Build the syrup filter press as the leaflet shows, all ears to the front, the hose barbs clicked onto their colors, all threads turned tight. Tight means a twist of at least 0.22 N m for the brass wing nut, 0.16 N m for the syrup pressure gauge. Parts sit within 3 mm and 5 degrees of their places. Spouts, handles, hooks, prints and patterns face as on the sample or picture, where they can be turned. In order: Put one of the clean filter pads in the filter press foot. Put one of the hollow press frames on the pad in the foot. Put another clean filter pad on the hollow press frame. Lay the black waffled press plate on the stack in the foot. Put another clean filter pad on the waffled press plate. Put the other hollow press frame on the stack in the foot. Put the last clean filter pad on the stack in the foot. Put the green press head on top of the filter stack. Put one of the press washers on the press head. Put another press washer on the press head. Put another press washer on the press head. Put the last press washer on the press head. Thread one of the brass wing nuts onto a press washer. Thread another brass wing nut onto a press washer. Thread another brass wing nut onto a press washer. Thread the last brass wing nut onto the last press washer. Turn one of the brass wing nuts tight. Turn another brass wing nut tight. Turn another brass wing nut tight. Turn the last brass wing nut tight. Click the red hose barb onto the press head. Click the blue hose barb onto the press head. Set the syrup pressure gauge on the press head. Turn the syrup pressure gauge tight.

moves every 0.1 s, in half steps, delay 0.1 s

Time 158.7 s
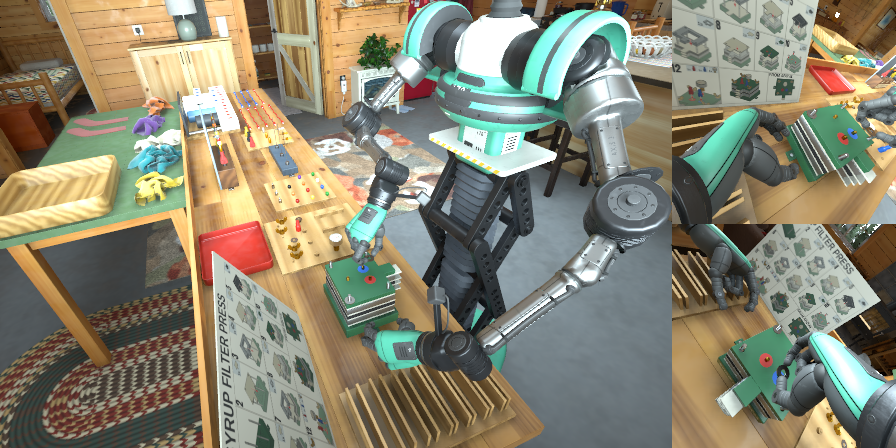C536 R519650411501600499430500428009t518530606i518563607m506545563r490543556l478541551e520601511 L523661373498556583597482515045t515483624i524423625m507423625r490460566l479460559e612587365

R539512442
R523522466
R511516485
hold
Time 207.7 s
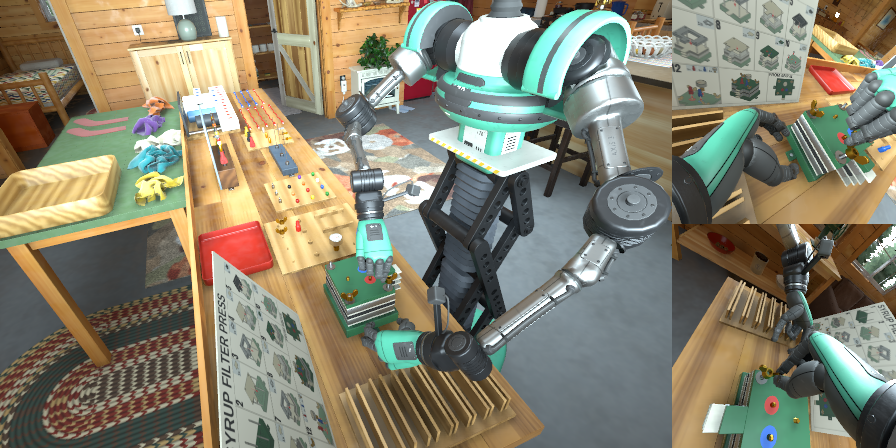C536 R522648398503600500510499401000t516537625i517550625m507545563r490543556l478541551e513591505 L523661373498556583597482515045t515483624i524423625m507423625r490460566l479460559e611587365

R500500502498482500500e493490497
hold
R500498500500496500500
hold
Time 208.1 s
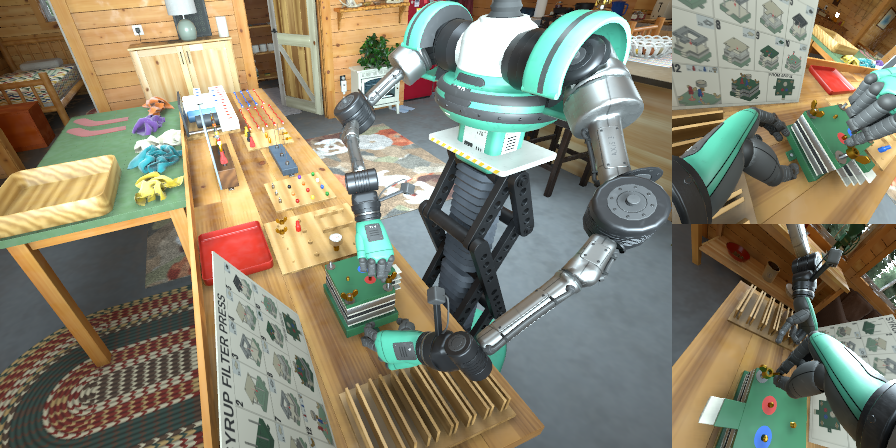C536 R522648398503600499519499402000t516537625i517550625m507545563r490543556l478541551e512589505 L523661373498556583597482515045t515483624i524423625m507423625r490460566l479460559e611587365

hold
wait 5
R500504500
R500508500t504519493
R500510500
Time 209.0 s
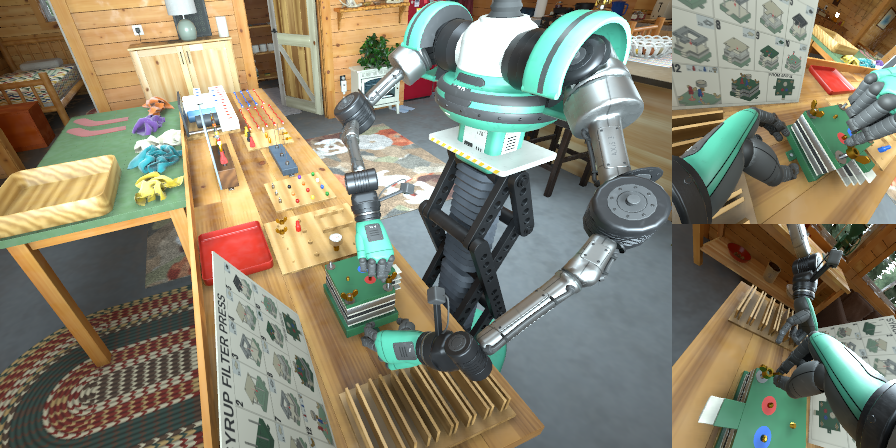C536 R522649398503600499519499402000t516537625i517550625m507545563r490543556l478541551e512590505 L523661373498556583597482515045t515483624i524423625m507423625r490460566l479460559e611587365

R500510500
R500510500
R500512500
hold
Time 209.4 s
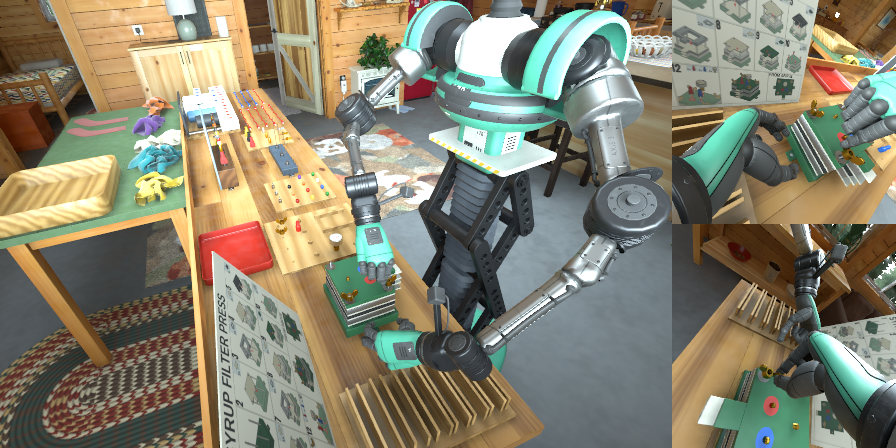C536 R522651398503600499519499402000t516537625i517550625m507545563r490543556l478541551e513590504 L523661373498556583597482515045t515483624i524423625m507423625r490460566l479460559e611587365

R502502502
hold
R500500500
hold
